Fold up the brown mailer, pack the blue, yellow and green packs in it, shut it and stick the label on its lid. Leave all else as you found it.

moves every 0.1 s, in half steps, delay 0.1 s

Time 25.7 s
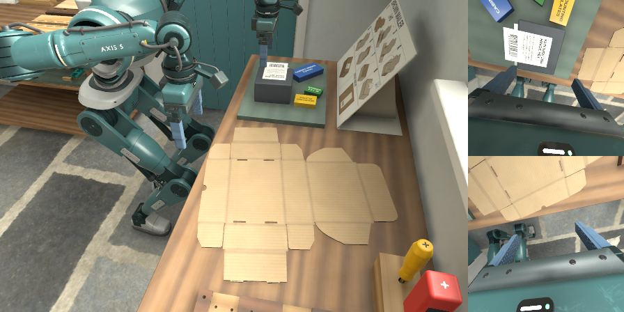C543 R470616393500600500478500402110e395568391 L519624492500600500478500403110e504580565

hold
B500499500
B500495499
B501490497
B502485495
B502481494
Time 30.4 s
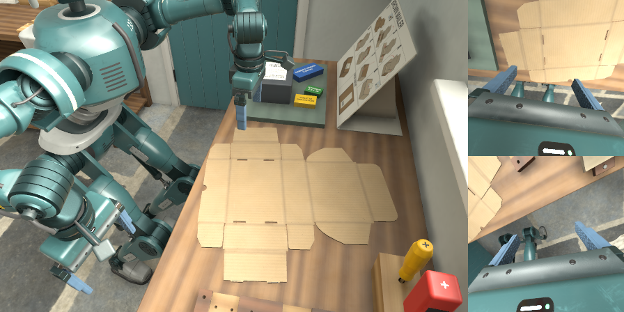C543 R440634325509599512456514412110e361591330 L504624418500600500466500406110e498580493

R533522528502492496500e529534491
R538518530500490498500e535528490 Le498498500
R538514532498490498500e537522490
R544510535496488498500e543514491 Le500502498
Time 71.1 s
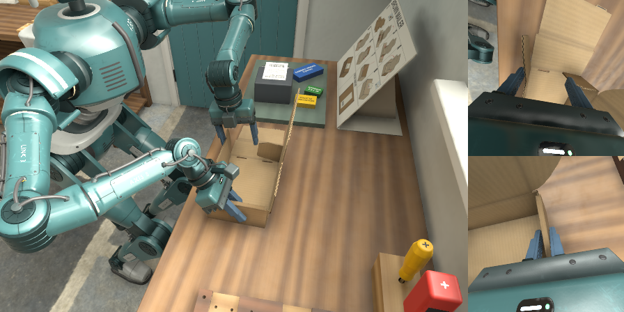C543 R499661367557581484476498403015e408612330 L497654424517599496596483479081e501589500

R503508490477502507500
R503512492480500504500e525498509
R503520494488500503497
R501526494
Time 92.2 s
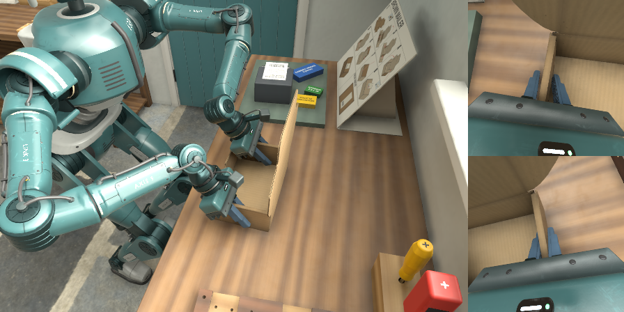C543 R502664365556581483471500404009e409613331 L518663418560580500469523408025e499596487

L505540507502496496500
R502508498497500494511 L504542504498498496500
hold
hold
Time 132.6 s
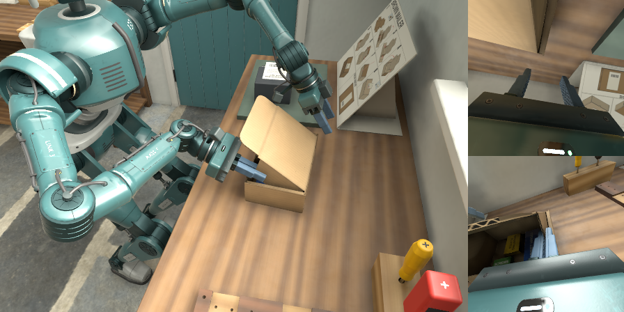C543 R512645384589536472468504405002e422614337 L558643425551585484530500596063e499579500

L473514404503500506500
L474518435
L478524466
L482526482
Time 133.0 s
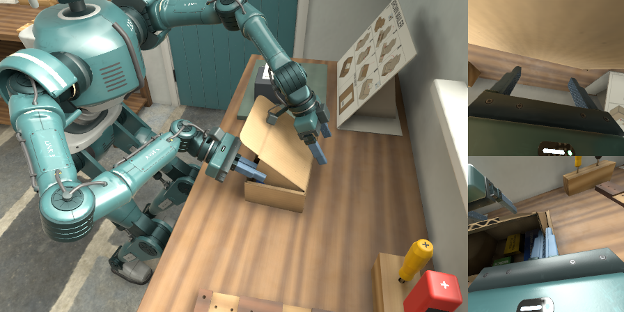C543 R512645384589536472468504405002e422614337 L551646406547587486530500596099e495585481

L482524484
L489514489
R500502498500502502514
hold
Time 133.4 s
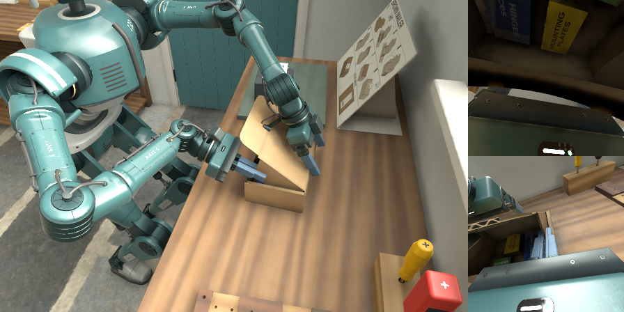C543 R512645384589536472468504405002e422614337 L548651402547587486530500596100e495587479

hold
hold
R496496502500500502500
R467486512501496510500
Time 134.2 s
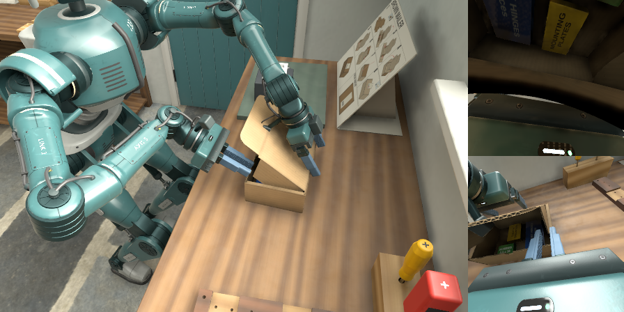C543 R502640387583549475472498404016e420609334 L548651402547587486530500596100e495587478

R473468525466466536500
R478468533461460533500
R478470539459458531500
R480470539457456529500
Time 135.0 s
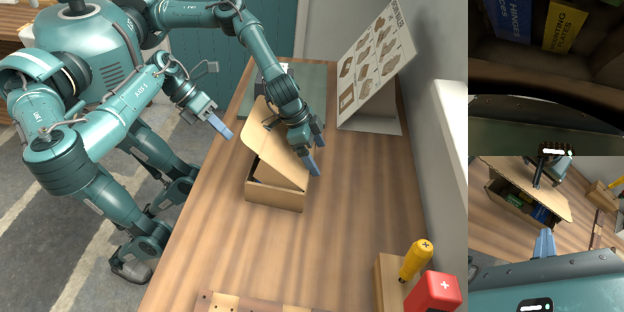C543 R493627400564574481538448424000e430585340 L548651402547587486530500596100e495587478

R524462533464448522500
R524462533464448522500
R522464532468452522500
R514478520480470514500
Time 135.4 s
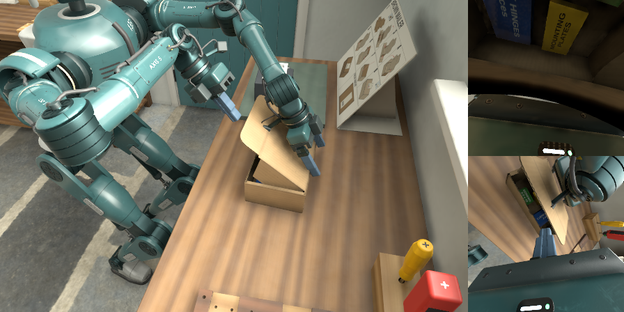C543 R497618408556581484571442460000e436577347 L548651402547587486529500596100e495587478

hold
hold
hold
hold
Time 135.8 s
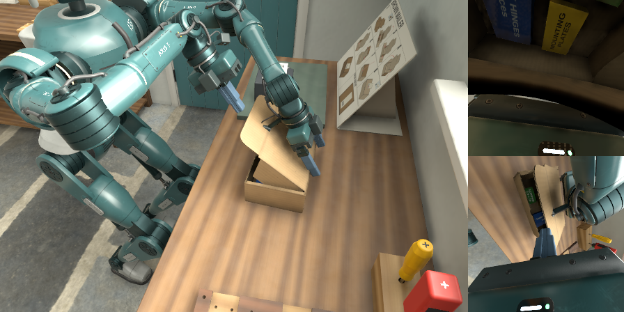C543 R499616410553583483579444475000e438574351 L548651402547587486530500596100e495587478

hold
R506506499
R510514497500498500500
R512518497500498502500
R512518499
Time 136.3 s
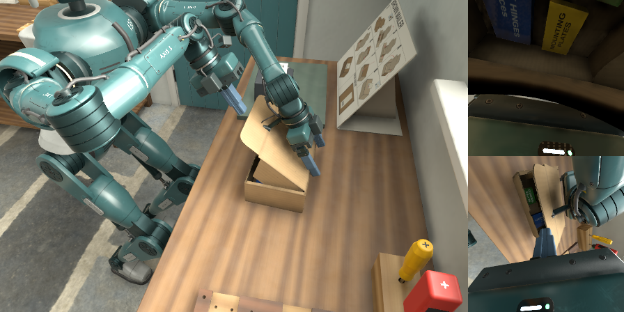C543 R500618410553583484580445476000e439575351 L548651402547587486530500596100e495587478

R512516501
R510516499
R502518500500500498500
R494520501499500494500
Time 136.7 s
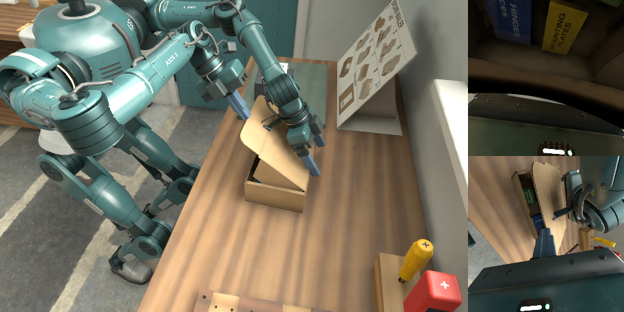C543 R502621410553583484580445476000e440577351 L548651402547587486530500596100e495587478

R492522501499500494500
R492524501499500492500e498504498
R494524501497500490500
R496524500497500488500
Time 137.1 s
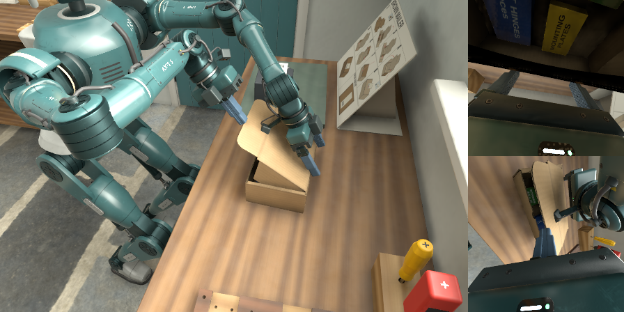C543 R500625410558580483577440477000e439578350 L548651402547587486530500596100e495587479

R500526498497500488500
R502526498494500487500
R508526497494502485500
R511526495496502484500
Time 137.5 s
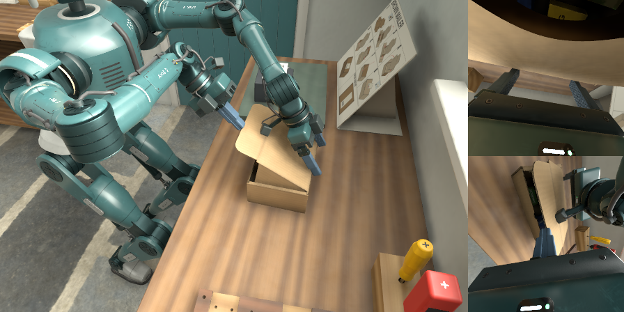C543 R499629411565573480570432479000e440580350 L548650403548587486529500596100e495587478

R515526492496500486500
R517526492496502486500
R521528492496502486500
R523528491496502486500
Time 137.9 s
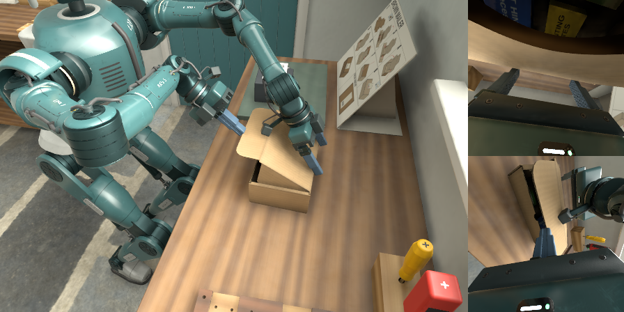C543 R500634410572566479563424481000e441583350 L549650403549586486528500596100e495587478

R519526492496502486500
R519524492497500488500
R519524494497500488500
R521524494497502490500
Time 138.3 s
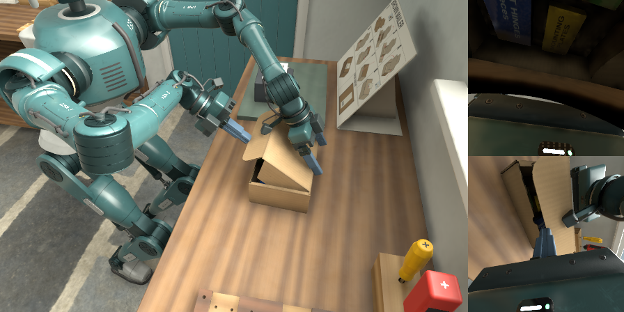C543 R504640409579557477555418484000e443589351 L549650403548586486528500596100e495586479

R523522493497502490500
R523520491497500492500
R525516491497500492500e504506504
R525514491499500492500
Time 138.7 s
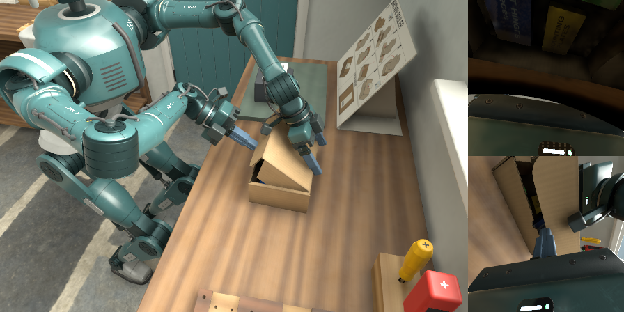C543 R509644408582552475550414485000e444592352 L549650403548586486529500596100e495586479

hold
R506504497
hold
hold
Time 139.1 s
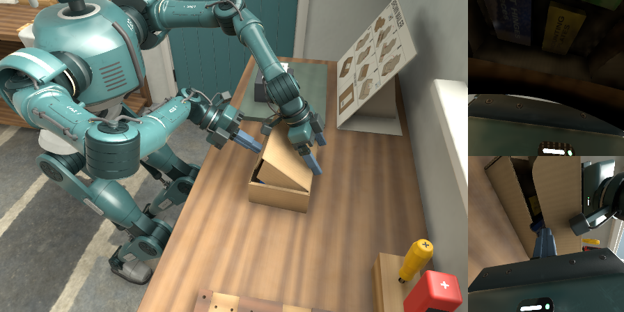C543 R511645407583550476548413485000e444593352 L549650403548586486529500596100e495586479

R508502499 L500508500500500498500
R512502499500498500500 L506506501499500494500
R512500501 L508506501497498488500
R510498499 L506506501496498484500
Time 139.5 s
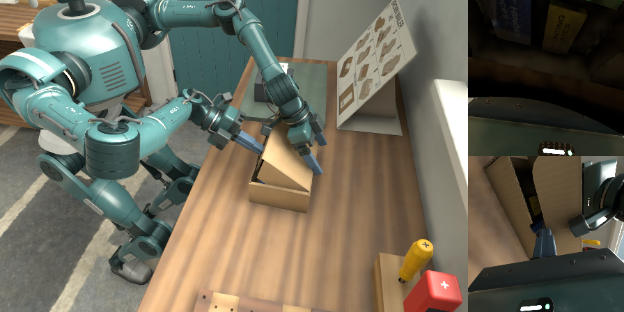C543 R512646407583550476548413486000e444593352 L550650403552584485528500596100e495586479

L502506502496500480500e499482506
L502504500493502477500
R504496500 L500504500493502475500
R500494500 L500504500493500475500
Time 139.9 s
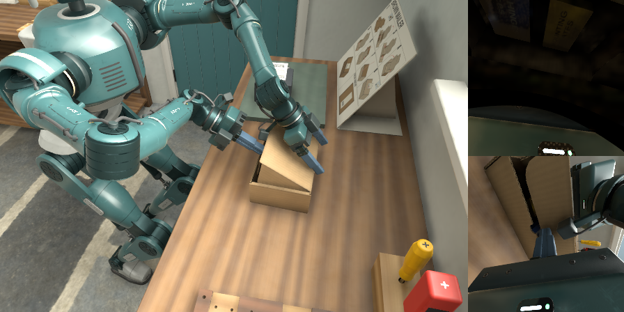C543 R512646407583550476548414486000e444593352 L550649403562576482528500596100e495583480

R486486504 L500508502495500476500
R472476501500500502500 L500506500496502478500e502506504
R449476476502498518500 L502504500493502477500e507516511
R433482445502494534500 L502498500493500475500
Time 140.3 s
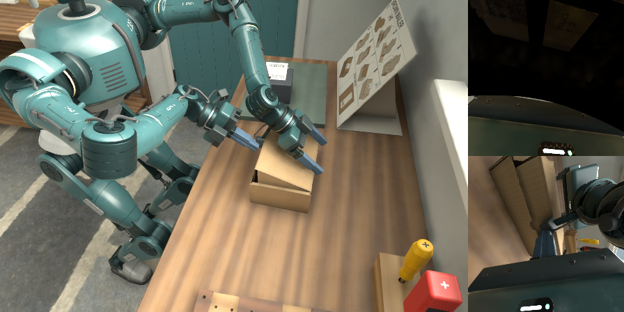C543 R507643407582553477551415486000e444592351 L550649403573565479528500596100e495582481

R441482420495486543500 L502498500493500473500
R457482408485476546500e396450433 L500500500493502473500
R479480406483466544500e404458453 L500500500493502477500
R497480406481462544500e426466470 L500498502496500478500
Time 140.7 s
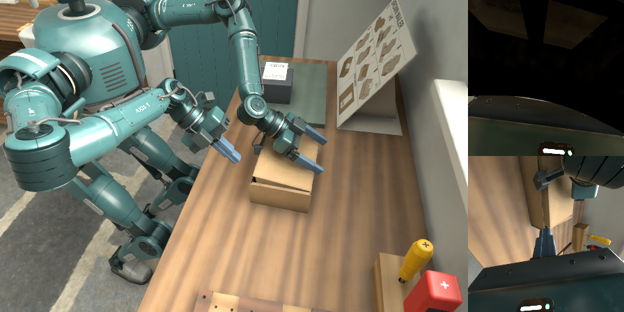C543 R496638389564575482576435499000e425582337 L550648403583550476528500596100e495583481

R516478410481456544500e456466489 L500500500496500484500
R529478418483452542500 L500502500497500488500
R522484449489468527500
R508496483495486511500
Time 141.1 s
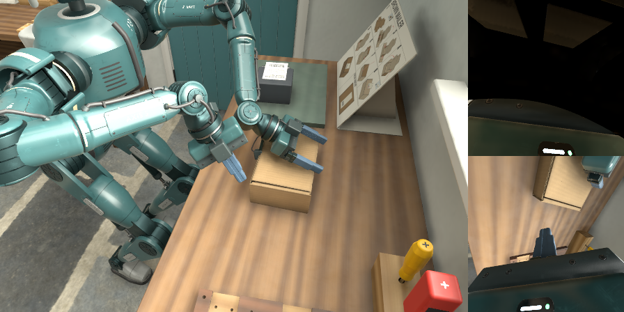C543 R499634370543590489587462532000e414576334 L550648403588541475528500596100e495585480

hold
R498502500498500500500
hold
L500496500
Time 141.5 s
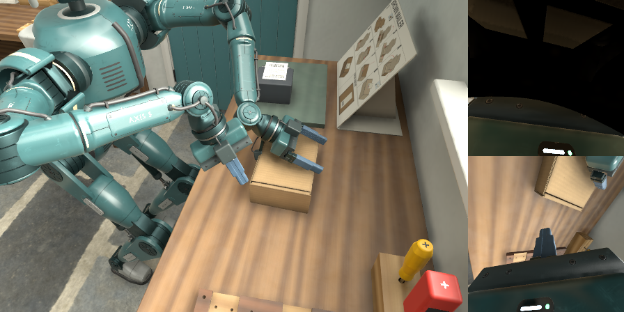C543 R499634370541591489587465535000e414575334 L550648403588540475528500596100e495585480

L499464506
L498428516498500500500
L489432548497500510500e505436562
L479464579495500523487e509440592
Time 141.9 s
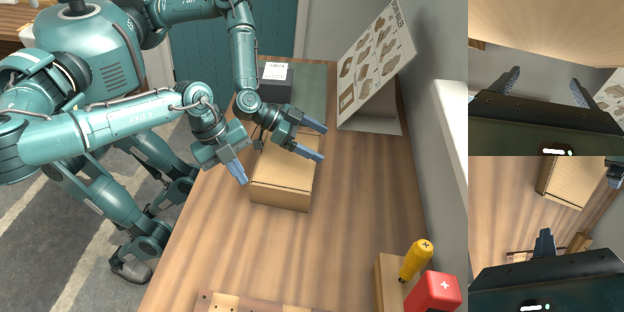C543 R499634370541590489587465535000e414575334 L549638406587541474528501596100e495580483

L475480597493500527500e507450612
L472486604493502527478e500460619
L472488606493502529500e492470624
L472490606493500529484e485482629
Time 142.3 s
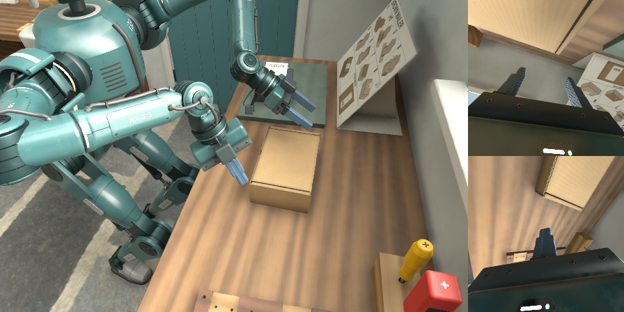C543 R500634370541590489587465535000e414575334 L544633427577556471528511595076e497568506

L474492606491500529500e479502631
L474494606489502529489e472526638
L478496605485504528500
L480500605481506526494
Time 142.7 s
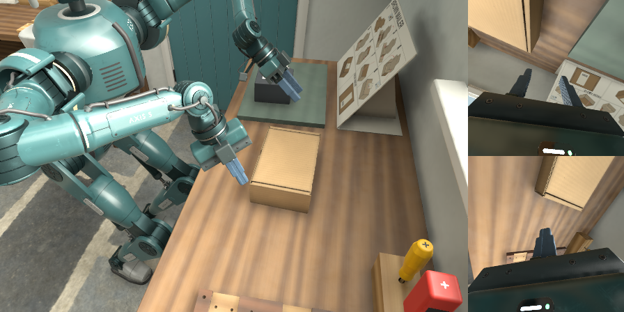C543 R500634370541590489587465535000e414575334 L539631450564569466526523594056e493568535

L480502607479506527500
L482502605479506525493e423566618
L484502605479506525500
L484502607479506527494
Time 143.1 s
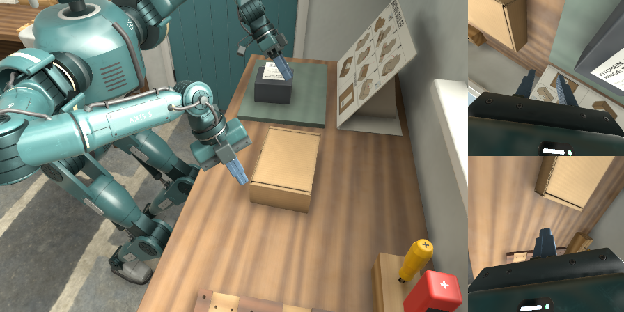C543 R500634370541590489587465535000e414575334 L535631473548573452524542588043e479579564

L484500605479506525500
L482502605479506525494
L484504603479506527500
L488508602479508527500
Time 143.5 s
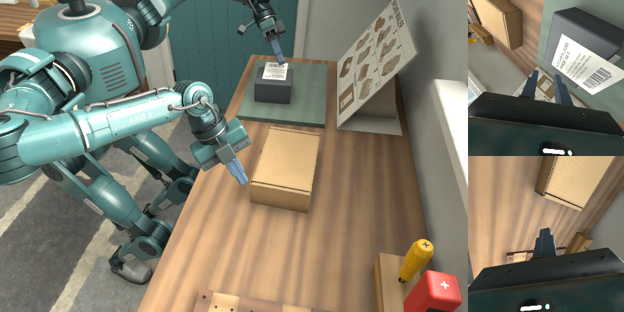C543 R499634370541590489587465535000e414575334 L532631496532572438518559579031e461594580

L496516603481514526500
L503526600483520526497
L505542578480518522500
L503556548480514516500
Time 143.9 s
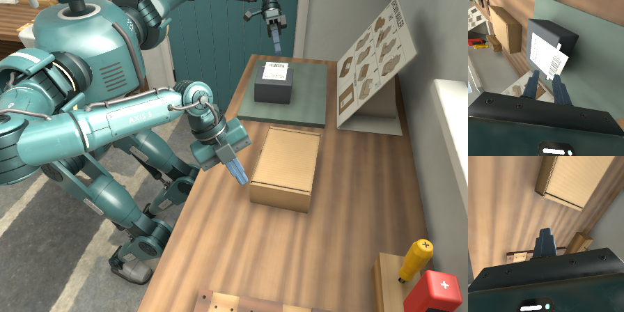C543 R500634370541590489587465535000e414575334 L532635518510566426513573567028e454598583

L501542524489508509500
L501516508
L500502500500500502500
hold
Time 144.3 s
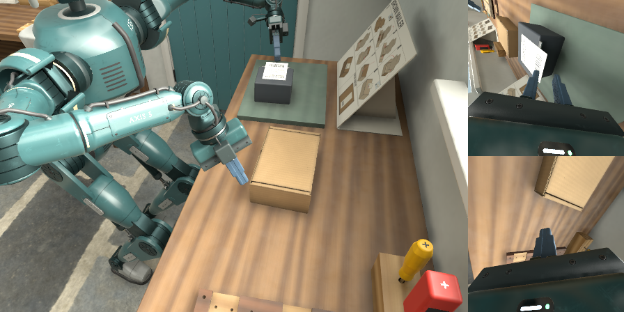C543 R499634370541590489587465535000e414575334 L532642522503561420512579560028e458597581

hold
hold
hold
L497502492496502500500
L494504483494504501500
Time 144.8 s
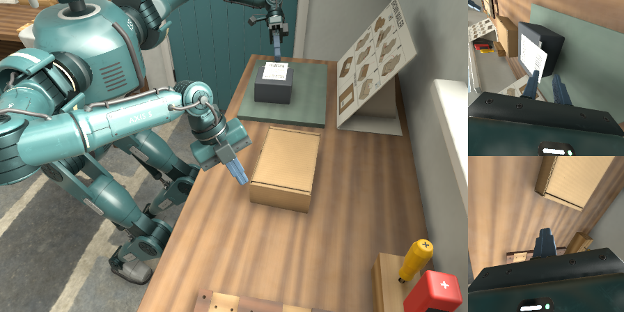C543 R500634370541590489587465535000e414575334 L532642522502560420511579560028e458597581

L493504477
L495500476498502500494
L495500476
L496500478
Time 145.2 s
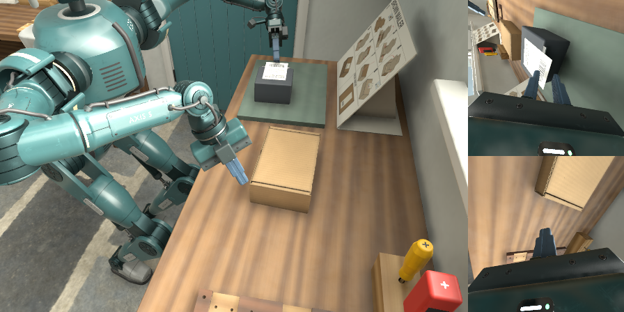C543 R499634370541590489587465535000e414575334 L531642517500558419512581558022e459597581

L496500486
hold
hold
L500500500500500500478
hold
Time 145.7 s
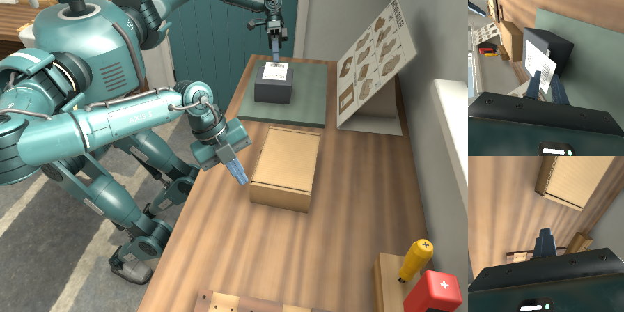C543 R500634370541590489587465535000e414575334 L530642515500558419512581558022e459597581

hold
hold
hold
hold
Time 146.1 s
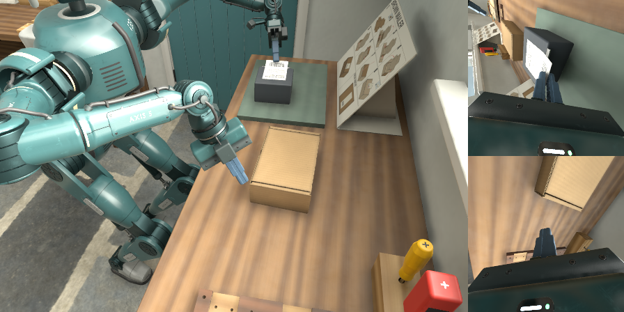C543 R499633370541590489587465535000e414575334 L530641516501557418512581557004e459597581

hold
hold
L500510496
L499494494
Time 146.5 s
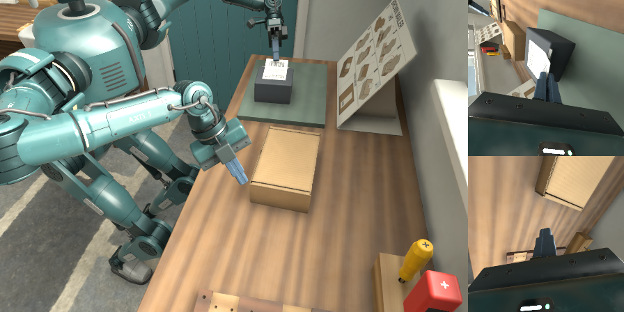C543 R499634370541590489587465535000e414575334 L530641515501557418512582556003e459597581

L499474492
L499464494502500500500
L500454496496500500500
L499454494492500501500
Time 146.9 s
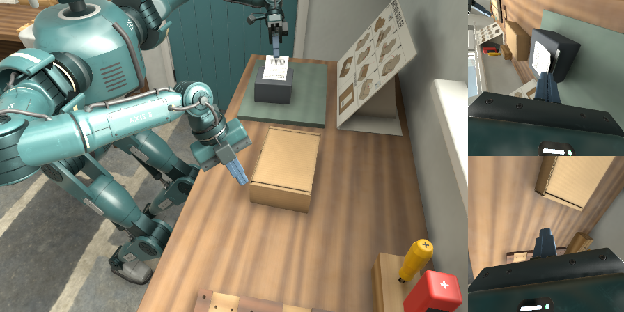C543 R500634369541591489587465535000e414575334 L530636514500557418512581557000e458597581

L499454494490502501500
L499454494490502501500
L499458492490500501500
L499474494
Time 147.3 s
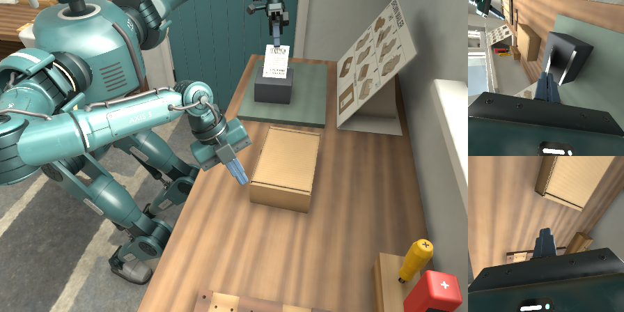C543 R500634370541590489587465535000e414575334 L530626513499552415511585551000e458596581

hold
hold
hold
hold
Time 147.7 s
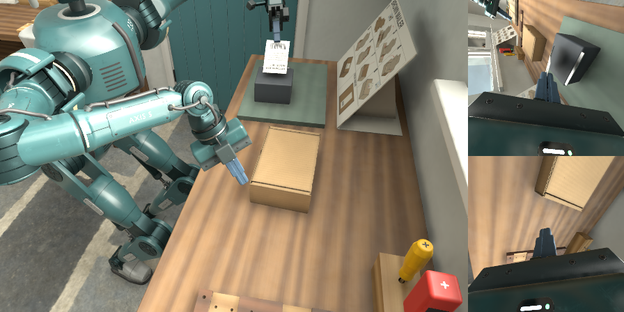C543 R500634370541590489587465535000e414575334 L530622512499550413511586549000e458596581

hold
L500502500
hold
L500502500
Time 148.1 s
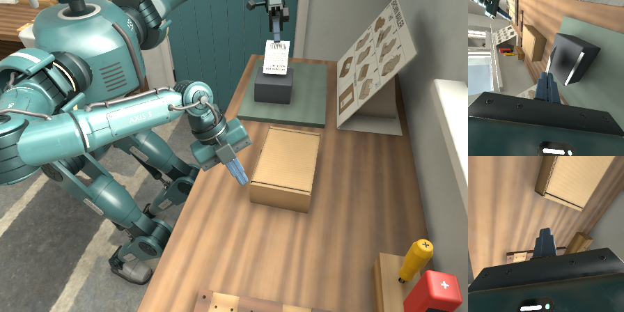C543 R500634370541590489587465535000e414575334 L530623512499550413511586549000e458596581

hold
hold
L512490460494492497500
L525482419487484493500
L527478402485480492500
